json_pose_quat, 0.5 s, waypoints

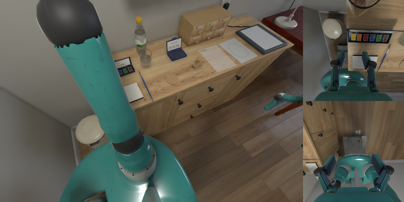R 438 17 1095, 0 0 -100, 0 -100 0, 96. L 52 591 959, 0 -1 -100, 100 -1 0, 50. Camera 88 60 1407, 21 45 -87, 91 -42 0
{"right": {"position": [0.438, 0.017, 1.095], "rotation": [0.000, -1.000, 0.000, 0.000], "gripper": 0.096}, "left": {"position": [0.052, 0.591, 0.959], "rotation": [0.002, 0.709, 0.705, -0.004], "gripper": 0.050}}

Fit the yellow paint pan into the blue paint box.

{"done": true}
